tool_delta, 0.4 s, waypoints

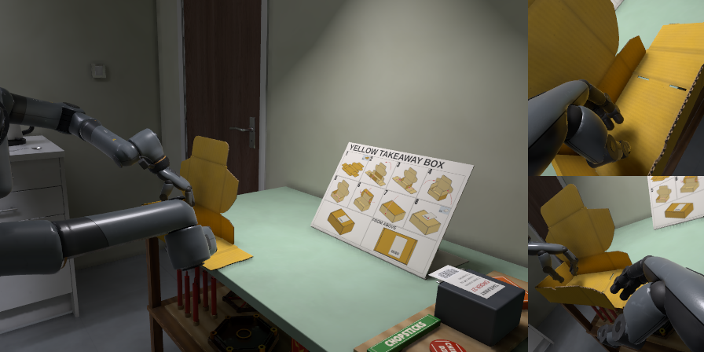R -188 388 905, -62 47 62, 71 0 70, 50, tips 17 13 124, 27 80 125, 6 80 125, -16 80 121. L -260 393 1162, -13 99 -3, -97 -13 -20, 26, tips 17 -25 123, 25 -67 124, 6 -68 125, -15 -69 121. Base. Camera 1261, 0 23 97, 100 -2 0

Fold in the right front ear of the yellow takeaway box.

R500500500500500500499t500500500i500500500m500499500r500500500 L501494547486501499501t500500500i500500500
